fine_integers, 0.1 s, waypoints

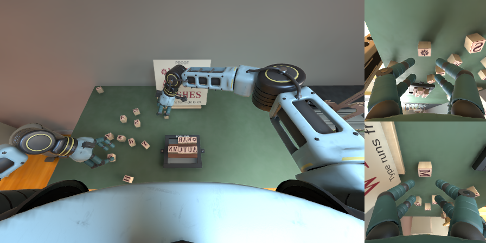R 484 107 72, -2 39 -92, -100 -7 0, 38, tips 19 -27 131, 19 27 131, -19 28 131, -19 -28 131. L 256 314 72, 9 -38 -92, 98 22 0, 39, tips 18 28 131, 19 -27 131, -19 -27 131, -19 28 131. Base. Head 0 60. Camera 119 2 585, 50 0 -87, 0 -100 0
48435,10689,7161,-20741,19392,4165,3845,1855,-2732,13146,1857,2733,13076,-1857,2773,13092,-1857,-2773,13093,25639,31405,7191,17559,21875,-3542,3897,1845,2769,13117,1857,-2748,13128,-1857,-2691,13053,-1857,2786,13098,0,0,0,-9,10498

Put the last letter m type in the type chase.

48437,10486,7188,-20726,19381,4185,3860,1856,-2726,13149,1857,2746,13072,-1857,2706,13115,-1857,-2705,13116,25656,31359,7218,17524,21949,-3540,3841,1845,2724,13113,1857,-2754,13122,-1857,-2714,13058,-1857,2709,13108,0,-10,-2,161,10445
